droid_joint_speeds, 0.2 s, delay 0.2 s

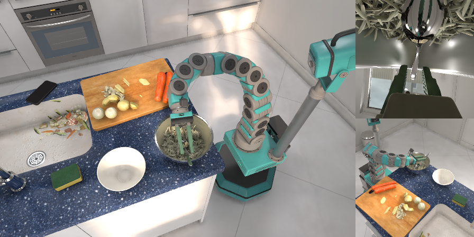R joints -6 3 13 18 43 28 99, 535 194 961, 18 92 -34, -98 19 0, 24. Torso joints 210. Camera 711 583 1695, -21 -57 -79, -94 35 0

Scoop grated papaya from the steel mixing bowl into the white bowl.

[0.01, -0.04, -0.06, -0.04, -0.05, -0.01, -0.07, 0.70, 0.000]
